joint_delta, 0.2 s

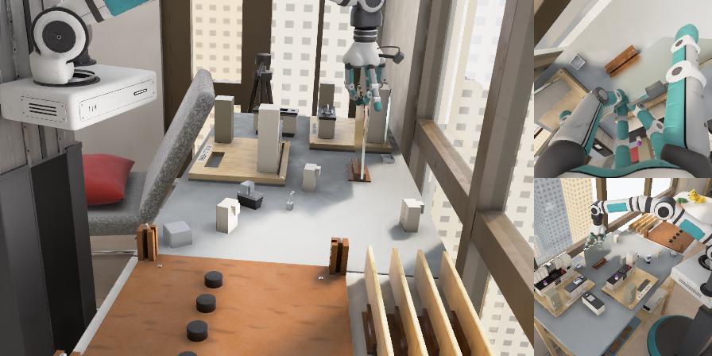R joints -34 56 51 -1 71 -163, 666 401 197, 4 1 -100, -96 -28 -4, 4, tips 0 -9 147, 101 -33 139, 6 8 147, -6 8 147, -96 -31 143. Torso joints 762. Base. Camera 927 -974 518, -33 87 -37, 93 36 4

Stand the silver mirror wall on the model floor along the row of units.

R494461554500485506496t500510493i500500500m493492493r507491494l495498496 B500500500
